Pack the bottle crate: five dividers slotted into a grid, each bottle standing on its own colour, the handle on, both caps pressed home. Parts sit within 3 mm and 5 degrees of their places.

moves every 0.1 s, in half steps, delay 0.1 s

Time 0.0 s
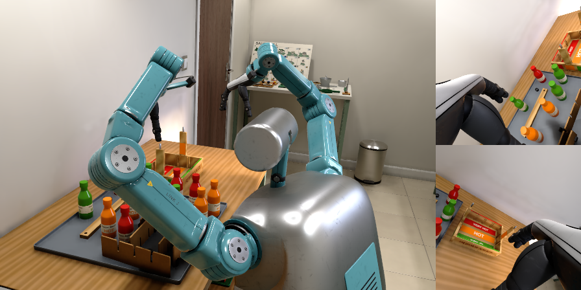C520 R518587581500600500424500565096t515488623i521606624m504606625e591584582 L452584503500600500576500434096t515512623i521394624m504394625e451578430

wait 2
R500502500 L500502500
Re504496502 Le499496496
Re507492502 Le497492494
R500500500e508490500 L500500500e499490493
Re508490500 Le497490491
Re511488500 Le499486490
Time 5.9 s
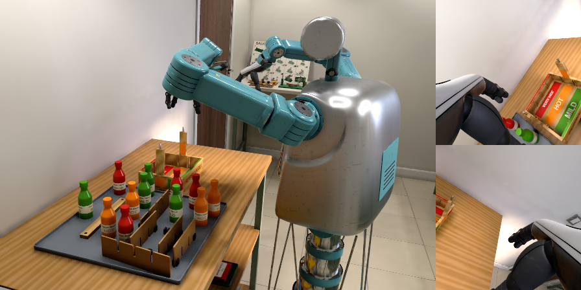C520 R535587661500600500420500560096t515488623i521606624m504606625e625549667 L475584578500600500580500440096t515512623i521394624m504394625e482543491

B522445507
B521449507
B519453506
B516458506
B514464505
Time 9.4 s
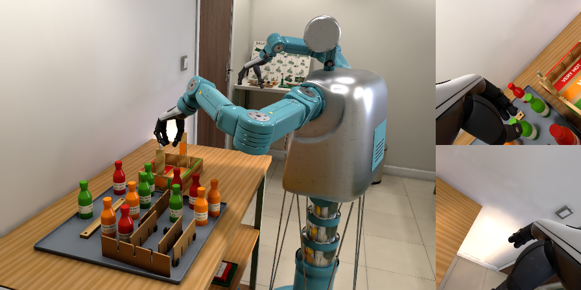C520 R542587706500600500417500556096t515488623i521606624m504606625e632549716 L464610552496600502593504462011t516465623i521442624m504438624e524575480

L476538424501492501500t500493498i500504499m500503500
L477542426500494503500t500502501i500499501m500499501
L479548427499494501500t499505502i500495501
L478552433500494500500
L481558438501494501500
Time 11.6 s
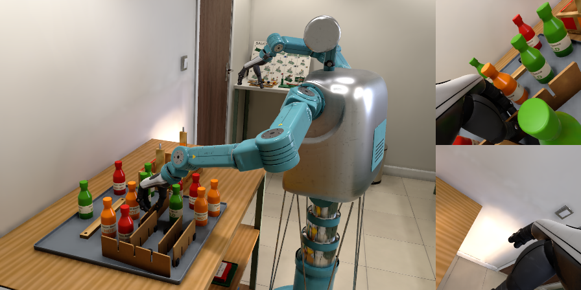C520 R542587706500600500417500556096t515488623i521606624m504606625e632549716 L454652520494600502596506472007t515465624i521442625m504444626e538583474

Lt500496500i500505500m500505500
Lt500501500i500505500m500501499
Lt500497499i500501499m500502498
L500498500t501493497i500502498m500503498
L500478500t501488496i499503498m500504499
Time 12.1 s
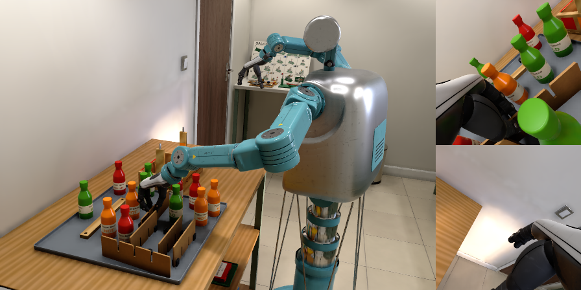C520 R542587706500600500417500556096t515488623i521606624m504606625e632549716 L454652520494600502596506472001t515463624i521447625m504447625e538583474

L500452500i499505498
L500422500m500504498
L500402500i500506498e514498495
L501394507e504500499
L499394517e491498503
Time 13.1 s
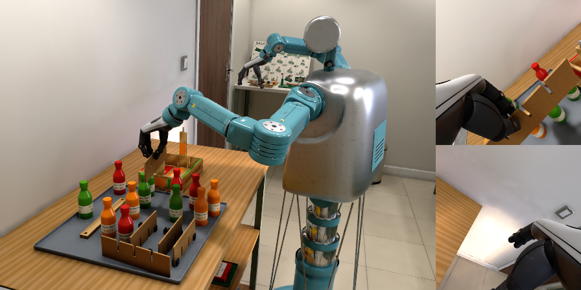C520 R542587706500600500417500556096t515488623i521606624m504606625e632549716 L454610534494600502596507471000t515461624i521446625m504448625e533579475

L496464602
L496472605
L496478607501502499500
L496480607
L496482607e437458573
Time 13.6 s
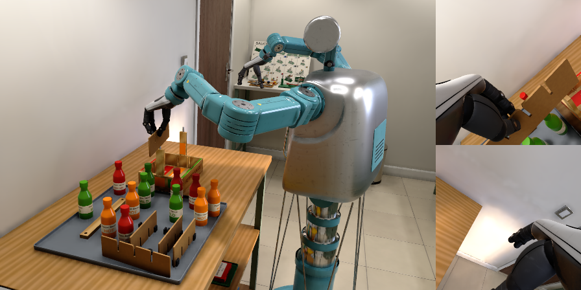C520 R542587706500600500417500556096t515488623i521606624m504606625e632549716 L453602562495600502595506471000t515461624i521446625m504448625e515570487

L498482609e441452580
L496486607500502500500e445458587
L496496607
L496508607
L496526602
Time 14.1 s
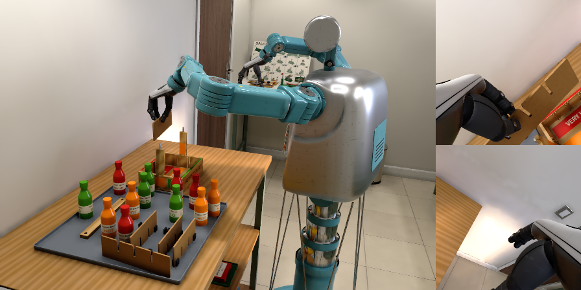C520 R542587706500600500417500556096t515488623i521606624m504606625e632549716 L452599590495600502595505470000t515461624i521446625m504448625e499559509

L498550589
L499578561
L497596532t499491497e486528535
L500606511
L500606500
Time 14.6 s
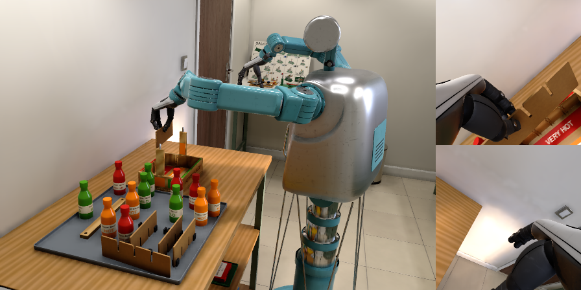C520 R542587706500600500417500556096t515488623i521606624m504606625e632549716 L451617608495600502595505470000t515461624i521446625m504448625e492562526

L500590497
L500568497
L501536499
L500512500
hold
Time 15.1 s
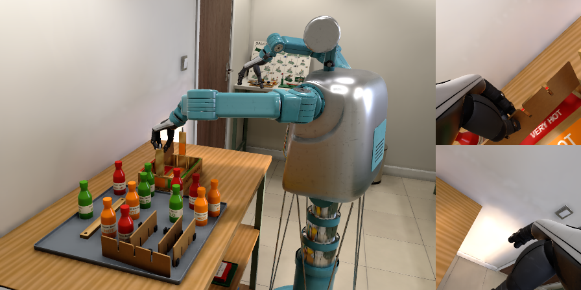C520 R542587706500600500417500556096t515488623i521606624m504606625e632549716 L451635608495600503595506470000t515461624i521446625m504448625e491571528

L500500500
L500500500500502500500
L501502499501506501500
L503504494504510502500
L504506493506512503500
L503506494506512503500
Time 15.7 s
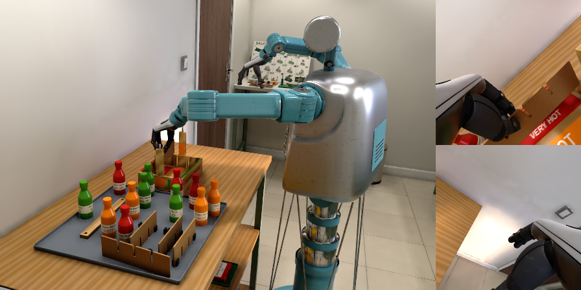C520 R542587706500600500417500556096t515488623i521606624m504606625e632549716 L452635607494600504594507466000t515461624i521446625m504448625e491571526

L502512496e503500489
L501520499501502501500
L500524500
L500524500
L500514500
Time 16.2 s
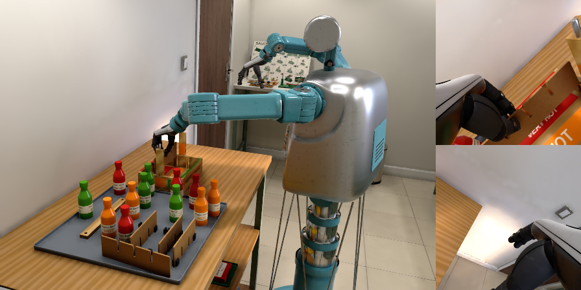C520 R542587706500600500417500556096t515488623i521606624m504606625e632549716 L452639607493599507592509461000t515461624i521446625m504448625e492573524

hold
L500500500
hold
L500502500
L500514500
L499528501
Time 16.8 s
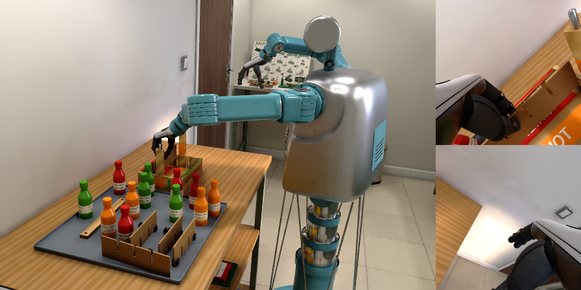C520 R542587706500600500417500556096t515488623i521606624m504606625e632549716 L452641606493599507592510461000t515461624i521446625m504448625e492574524

L499536501
L500536500i499507497m501503499
L501530499501500501500
L500524500t500494498i500505498m500502499
L500514500t500498499i500501499m500501499
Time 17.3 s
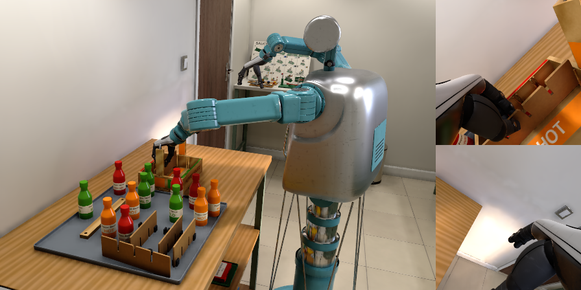C520 R542587706500600500417500556096t515488623i521606624m504606625e632549716 L452650607492599507592510461000t515461624i521447625m504447626e492578526

L501506501t500501500i500499500m499500500
Lt500501500i500498500m500499500
Lt500502500i500498500m500498500
Lt500502500i500497500m500497500
Lt500505500i500495500m500493500
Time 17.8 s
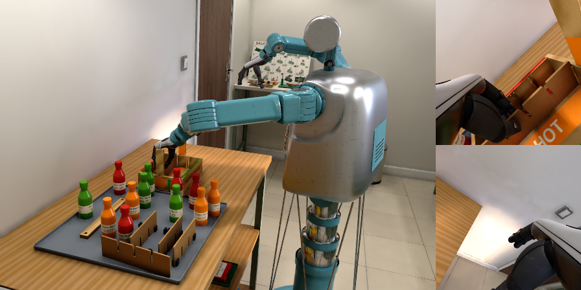C520 R542587706500600500417500556096t515488623i521606624m504606625e632549716 L452651607492599508592510461004t515464624i521444625m504446625e492579526

Lm500493500
Lt500502501
L499498499
L499480499e500484494
L500458500t500502500i500497501m500498500e500474492
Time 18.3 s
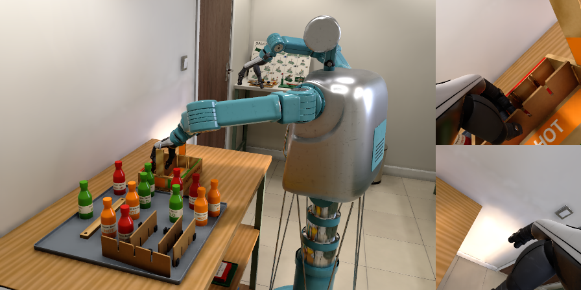C520 R542587706500600500417500556096t515488623i521606624m504606625e632549716 L452651607492599508592510461014t515468625i521439625m504439625e492579526

L500428497e502464485
L500408492499498499500e505458479
L501398483499494499500e510456469
L500398470500490500500e513460466
L502406452500484500500e517468457
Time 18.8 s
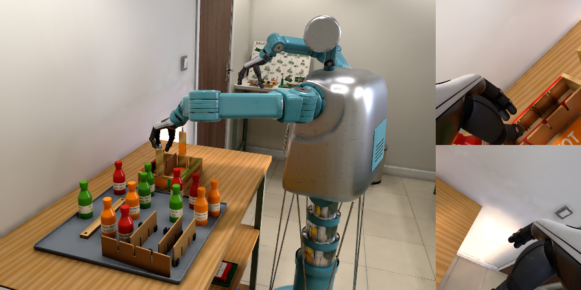C520 R542587706500600500417500556096t515488623i521606624m504606625e632549716 L452626603492599507593510465018t515470625i521437626m504437625e493568519

L502418435499480499500e522474450
L503442415499474499500e528484442
L502464402499468499500
L502488394499466499500
L502506391499466499500
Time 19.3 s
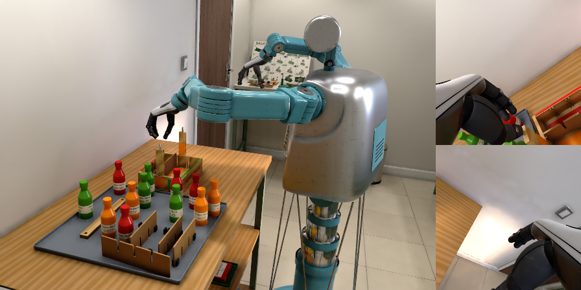C520 R542587706500600500417500556096t515488623i521606624m504606625e632549716 L453613580491599505599510489018t515470625i521437626m504437625e501565504

L502518394499466499500
L502522394497466497500
L502524394496466498500
L502524394497466500500
L502524394499466499500
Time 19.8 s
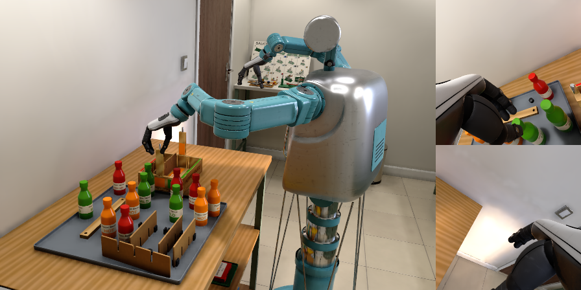C520 R542587706500600500417500556096t515488623i521606624m504606625e632549716 L453618554491600501598509517018t515470625i521437626m504437625e511570491

L502524394499466499500
L502524394499466499500
L502524394499466499500e549518468
L502524394499466499500e548520472
L502524394499466499500e545518475
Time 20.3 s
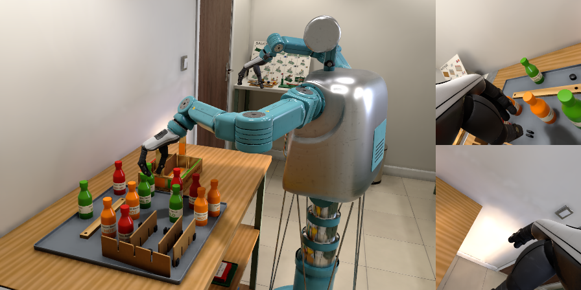C520 R542587706500600500417500556096t515488623i521606624m504606625e632549716 L454625523493600498587507549018t515470625i521437626m504437625e526576479

L502524394499466499500
L502524394499466499500
L502524394499466499500
L502524394499468499500
L502524394500468500500e523510492
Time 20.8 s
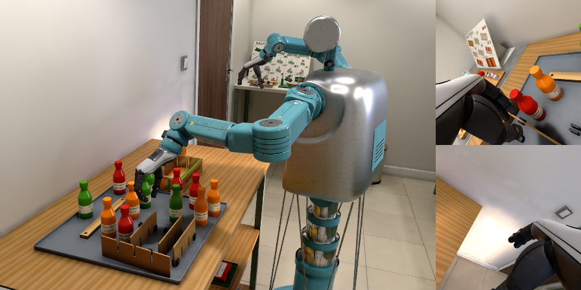C520 R542587706500600500417500556096t515488623i521606624m504606625e632549716 L455631494495600496568506573018t515470625i521437626m504437625e536578474

L504526395500466500500e519510494
L502528397499466499500e509504497
L502532400499468499500e504500499
L501532419499474501500e499504501
L502530443499482501500
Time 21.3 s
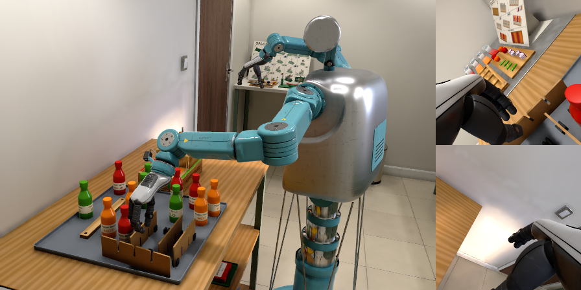C520 R542587706500600500417500556096t515488623i521606624m504606625e632549716 L455638470498600495546505589018t515470625i521437626m504437625e538579474

L501518472
hold
hold
L500500500
L500504500
L501520501
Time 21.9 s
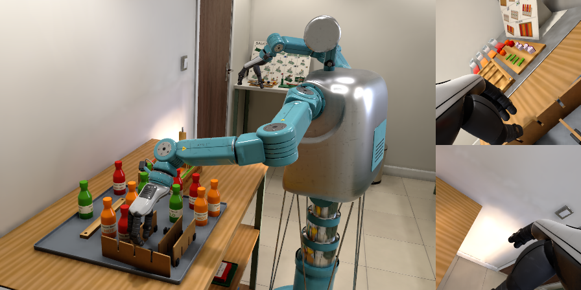C520 R542587706500600500417500556096t515488623i521606624m504606625e632549716 L456641465497600494541506591018t515470625i521437626m504437625e538580474

L501538504499500499500t500496500i500504500m500503500
L500546503t500493500i500507500m500505500
L499544501m500506500
L501528499t500494500i500507500m500506500
Lt500494500i500507500m500506500
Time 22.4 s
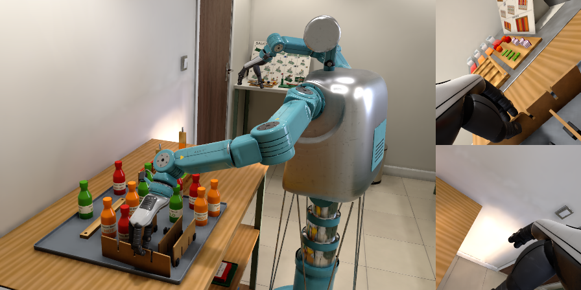C520 R542587706500600500417500556096t515488623i521606624m504606625e632549716 L456651465498600494541507591008t515464625i521442626m504441626e535579475

Lt500494500m500506500
Lt500498499i500504498m500501499
Lt501494497i500506497m501501498
Lt501489496i499507497m501502498
L500496500t502487495i499507497
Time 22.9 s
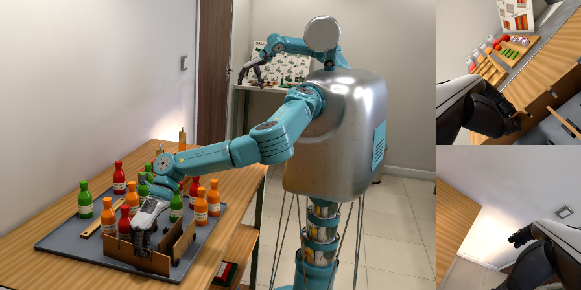C520 R542587706500600500417500556096t515488623i521606624m504606625e632549716 L456652465498600494541507591001t515462625i521447626m504445625e535579475

L500476500t502488496
L499452501m500504498
L499426501
L500406503e520502492
L501394507500502500500e519506494
